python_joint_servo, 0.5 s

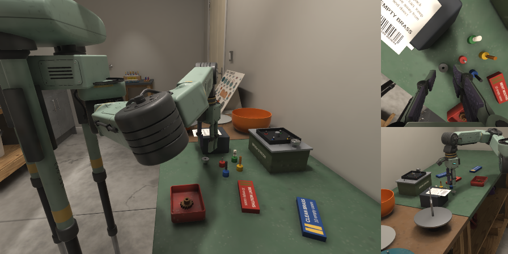R joints 66 98 -72 135 -72 97 25, 548 15 83, 1 0 -100, 73 -69 1, 38. Torso joints 616. Base. Camera 431 -610 382, 9 93 -35, 99 -10 -2
arm.servo_j([1.156, 1.707, -1.255, 2.361, -1.260, 1.688, 0.431])
arm.gripper.move(0.038)
torso.move(0.616)
base.move(0.000, 0.000, 0.000)

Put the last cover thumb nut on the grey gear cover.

arm.servo_j([1.154, 1.694, -1.274, 2.365, -1.267, 1.687, 0.402])
